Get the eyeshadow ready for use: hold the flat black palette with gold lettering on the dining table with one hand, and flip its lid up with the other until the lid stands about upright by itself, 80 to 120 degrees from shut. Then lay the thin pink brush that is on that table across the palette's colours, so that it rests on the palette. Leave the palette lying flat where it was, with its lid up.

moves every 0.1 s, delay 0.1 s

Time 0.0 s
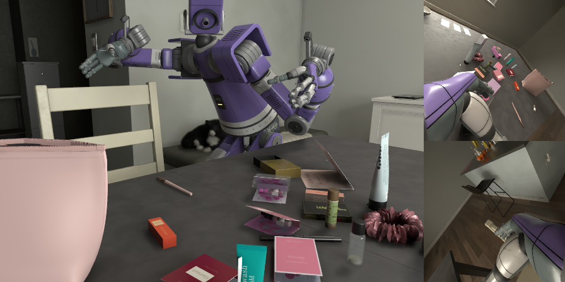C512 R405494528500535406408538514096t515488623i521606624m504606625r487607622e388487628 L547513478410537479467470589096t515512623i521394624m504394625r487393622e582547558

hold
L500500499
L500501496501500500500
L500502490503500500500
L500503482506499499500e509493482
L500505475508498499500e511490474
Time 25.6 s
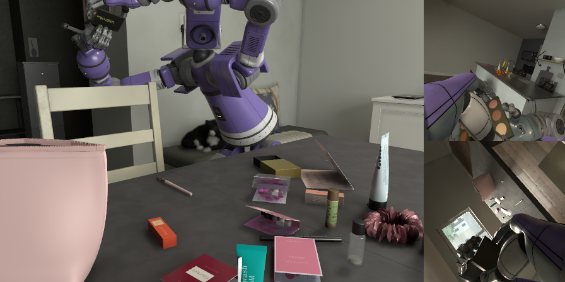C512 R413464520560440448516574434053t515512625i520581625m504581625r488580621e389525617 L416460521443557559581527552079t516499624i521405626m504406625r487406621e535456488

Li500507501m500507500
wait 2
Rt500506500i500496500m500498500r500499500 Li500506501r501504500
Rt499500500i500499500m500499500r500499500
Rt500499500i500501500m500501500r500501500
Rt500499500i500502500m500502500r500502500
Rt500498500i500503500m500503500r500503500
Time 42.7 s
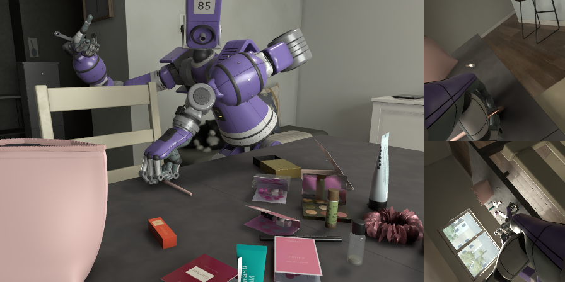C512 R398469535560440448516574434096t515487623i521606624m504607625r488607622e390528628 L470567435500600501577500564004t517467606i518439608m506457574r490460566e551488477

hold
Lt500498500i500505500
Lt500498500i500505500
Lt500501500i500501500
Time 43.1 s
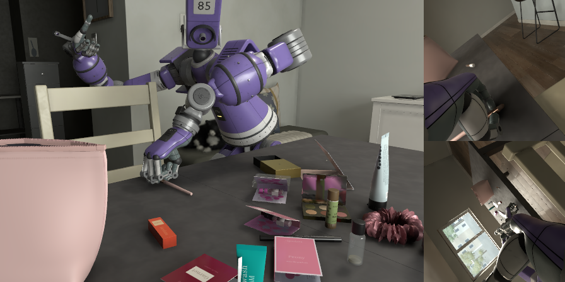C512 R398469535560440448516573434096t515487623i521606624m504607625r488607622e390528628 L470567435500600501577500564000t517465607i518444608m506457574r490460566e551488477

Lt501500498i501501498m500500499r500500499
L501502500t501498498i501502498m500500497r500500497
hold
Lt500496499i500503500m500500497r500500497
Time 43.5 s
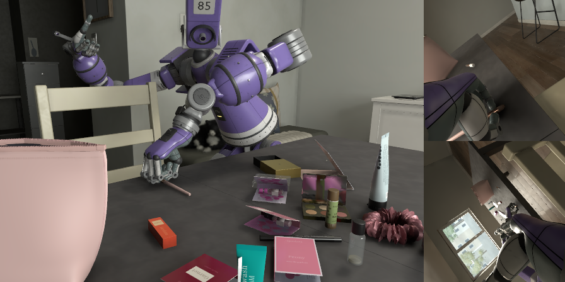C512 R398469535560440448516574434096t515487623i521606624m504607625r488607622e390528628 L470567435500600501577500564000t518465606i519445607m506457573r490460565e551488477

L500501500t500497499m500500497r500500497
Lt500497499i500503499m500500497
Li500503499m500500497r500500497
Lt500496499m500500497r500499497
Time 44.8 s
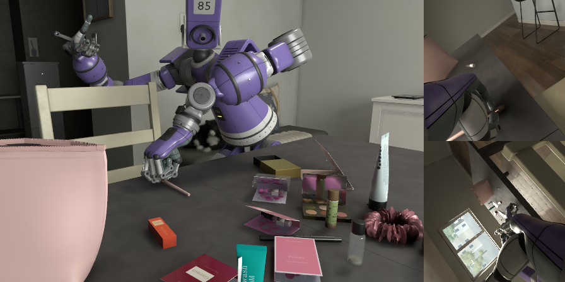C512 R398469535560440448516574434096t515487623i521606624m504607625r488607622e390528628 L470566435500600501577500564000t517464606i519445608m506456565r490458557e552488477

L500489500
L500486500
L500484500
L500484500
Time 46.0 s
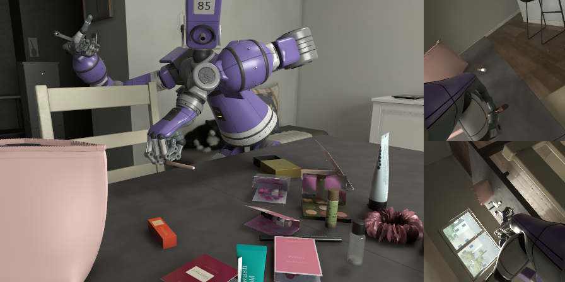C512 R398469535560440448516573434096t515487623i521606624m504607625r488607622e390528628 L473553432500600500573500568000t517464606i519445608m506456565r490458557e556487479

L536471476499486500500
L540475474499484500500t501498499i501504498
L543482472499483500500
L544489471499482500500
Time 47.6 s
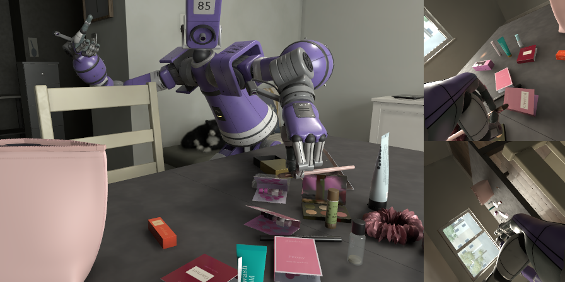C512 R398469535560440448516574434096t515487623i521606624m504607625r488607622e390528628 L537549389500600495494505600000t518464606i519445608m506456565r490458557e568496484

L500511500
hold
hold
hold
L500503500500499501500
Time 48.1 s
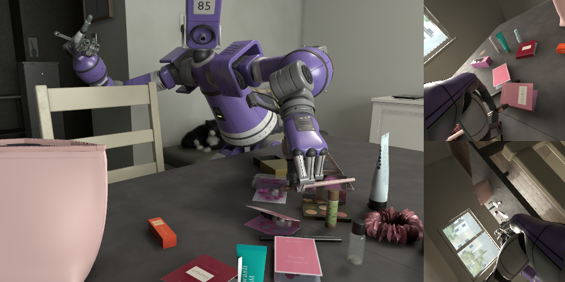C512 R398469535560440448516574434096t515487623i521606624m504607625r488607622e390528628 L538553389501600495494505600000t518464606i519445608m506456565r490458557e568497484

L500507500500499503500
L500513500500500504500
L499516500500500505500
L499517500500500505500
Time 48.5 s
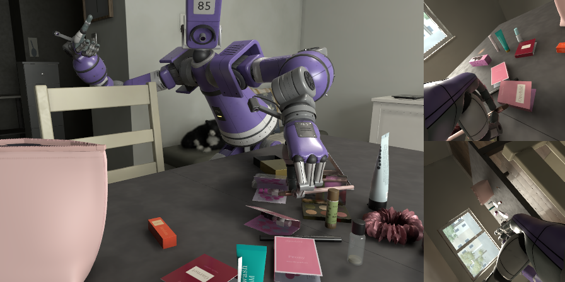C512 R398469535560440448516574434096t515487623i521606624m504607625r488607622e390528628 L537557389497600495493505600000t518464606i519445608m506456565r490458557e568498484

L500514500499500504500
L501511500
L500509500500500501500
L500507500
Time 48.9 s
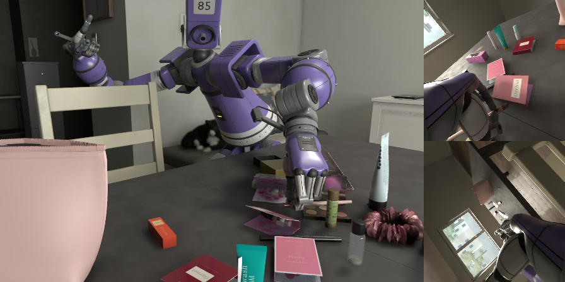C512 R398469535560440448516574434096t515487623i521606624m504607625r488607622e390528628 L537562389492599494493505600000t518464606i519445608m506456565r490458557e568500484

L500505500
L500503500
L499502500
hold
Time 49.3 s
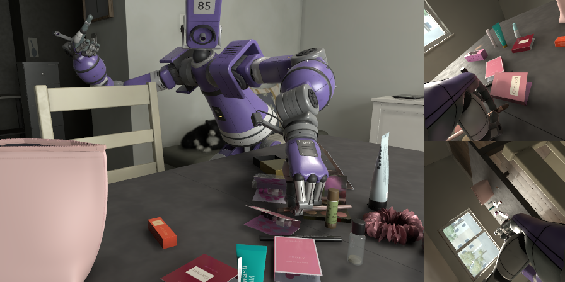C512 R398469535560440448516574434096t515487623i521606624m504607625r488607622e390528628 L537564389492599494493505600000t518464606i519445608m506456565r490458557e567499483

hold
hold
Lt500499500i500502499
Lt500499500i500501500
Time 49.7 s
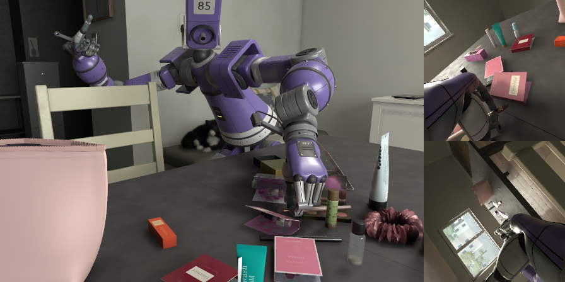C512 R398469535560440448516574434096t515487623i521606624m504607625r488607622e390528628 L537565389492599494493505600000t518464606i519445608m506456565r490458557e567499483

Lt500501500i500499500
Lt500502500i500498500
Lt500503500i500497499
Lt500503500i500497500
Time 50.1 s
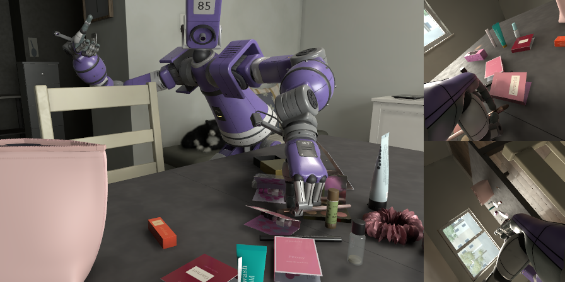C512 R398469535560440448516574434096t515487623i521606624m504607625r488607622e390528628 L537565389492599494493505600002t518466606i519443608m506456565r490458557e567499483

Lt500505501i499493500m500501504r500501503
Lt500502500m500500506r500501505
Lt500501500m500500506r500502506
Lm500500505r500501505
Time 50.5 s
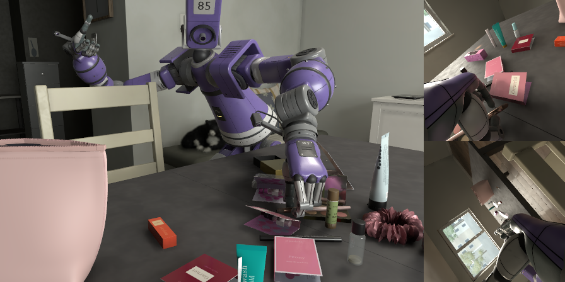C512 R398469535560440448516574434096t515487623i521606624m504607625r488607622e390528628 L537565389492599494493505600008t518469607i518437608m506456570r490459562e567499483

L501495500m500500504r500501504
L501486500
L500471500t500502500i500499500r500500501
L500457500
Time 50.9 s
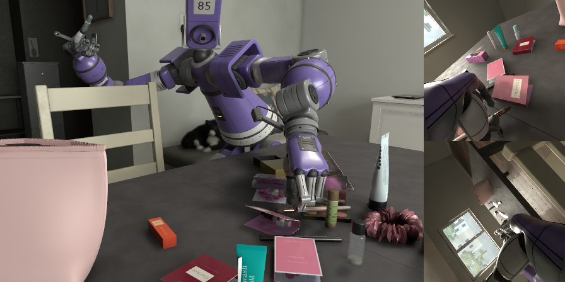C512 R398469535560440448516574434096t515487623i521606624m504607625r488607622e390528628 L537559389492599494493505600009t518470606i518436608m506456574r490460566e569500484

L499448503t499505500i499495500
L499447509t499506501i499494500
L499449517t499504500i499496500
L499453525t499508501i499493500
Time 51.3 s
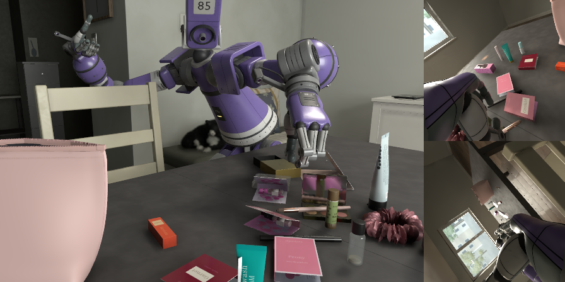C512 R398469535560440448516573434096t515487623i521606624m504607625r488607622e390528628 L537540391491599494493505600017t517475607i517431608m506456574r490460566e571501486

L498457529t500504499i500496499
L498460529t499508501i499492500e505507504
L499467525t500502500i500497500e503500502
L499477518t499507504i499493504
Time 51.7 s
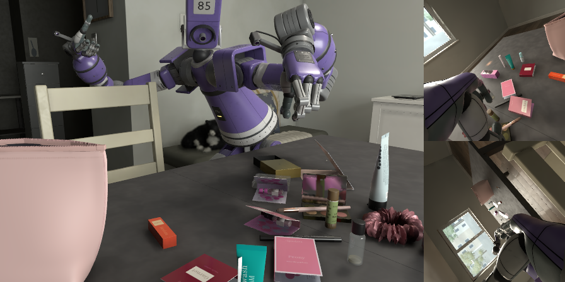C512 R398469535560440448516573434096t515487623i521606624m504607625r488607622e390528628 L536521403491599494493506600028t516483607i516423608m506456574r490460566e574508488

L499486510t499509509i499494509
L499495504t499508509
Li499496506
hold
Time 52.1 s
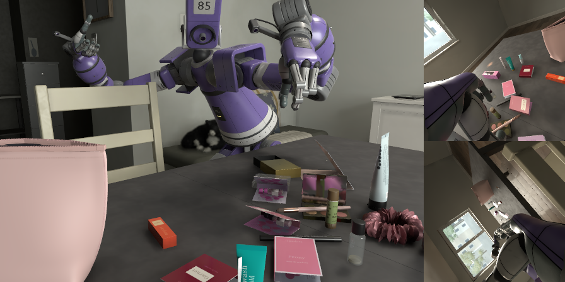C512 R398469535560440448516573434096t515487623i521606624m504607625r488607622e390528628 L536517406492599494493505600040t515491617i515416617m506456574r490460566e574508488

Li500498501
L500500500
hold
Lt500501500
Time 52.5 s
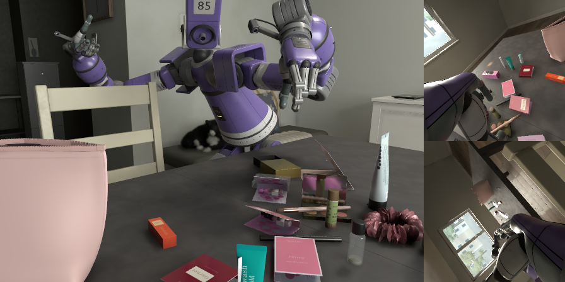C512 R398469535560440448516574434096t515487623i521606624m504607625r488607622e390528628 L536517406492599494493505600041t515491617i515415618m506456574r490460566e574508488

hold
hold
hold
hold
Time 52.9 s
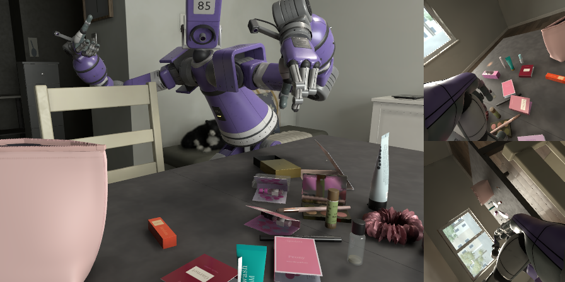C512 R398469535560440448516574434096t515487623i521606624m504607625r488607622e390528628 L536517406492599494493505600042t515492617i515414618m506456574r490460566e574508488

done
